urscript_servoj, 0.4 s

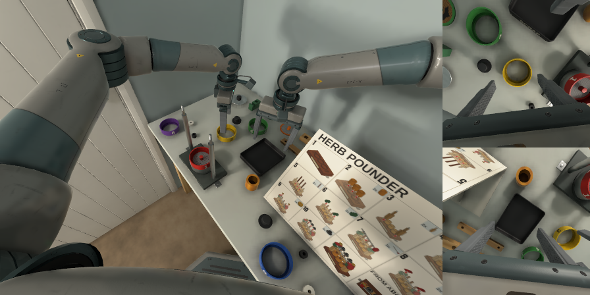R joints 102 28 -112 107 -85 71 -84, 571 -110 121, 0 1 -100, 34 94 1, 106. L joints 92 17 -105 78 -86 77 -33, 686 70 92, 0 1 -100, -100 5 0, 106. Torso joints 706. Base. Head 8 52. Camera 131 10 624, 61 9 -79, 14 -99 0
servoj([1.7730, 0.4896, -1.9574, 1.8708, -1.4853, 1.2336, -1.4642]) # right
rq_move(44) # right
servoj([1.6085, 0.3029, -1.8268, 1.3686, -1.4938, 1.3426, -0.5688]) # left
rq_move(45) # left
set_torso([0.706])
set_base([0.000, 0.000, 0.0000])
set_head([0.1413, 0.9078])

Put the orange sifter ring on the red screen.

servoj([1.7955, 0.6888, -1.9995, 1.8223, -1.4756, 1.2526, -1.5836]) # right
servoj([1.6057, 0.2937, -1.8250, 1.3722, -1.4951, 1.3407, -0.5555]) # left
set_base([0.000, 0.000, 0.0003])
